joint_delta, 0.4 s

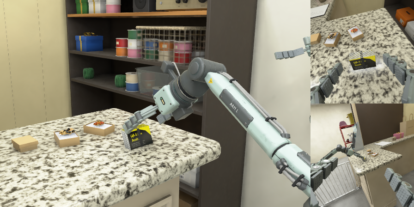R joints 63 22 -7 136 -97 80 46, 392 1 1143, 34 94 -7, 84 -34 -42, 116. L joints 96 100 -69 116 85 -66 -161, 522 488 968, 77 1 -63, 2 -100 0, 103. Torso joints 220. Camera -69 1002 1218, 71 -66 -24, -68 -73 1

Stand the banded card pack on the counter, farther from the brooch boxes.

L466482466484470562505500
